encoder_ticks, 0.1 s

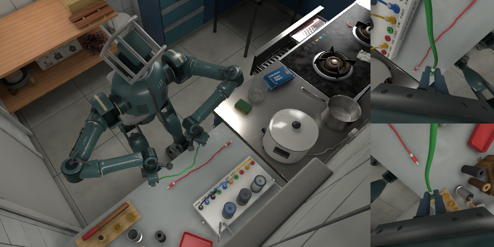R joints 108 51 -109 122 -95 88 4, 409 -228 180, 16 -20 -97, 90 -38 22, 12. L joints 107 23 -107 114 -89 86 23, 398 86 171, 15 19 -97, -90 -39 -22, 12. Torso joints 393. Base. Camera 839 -303 1424, -41 28 -87, 63 78 -5
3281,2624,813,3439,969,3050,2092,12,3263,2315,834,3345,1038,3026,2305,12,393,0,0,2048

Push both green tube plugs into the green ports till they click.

3260,2615,845,3425,952,2987,2164,0,3270,2380,851,3369,1002,2981,2340,0,393,0,0,2048
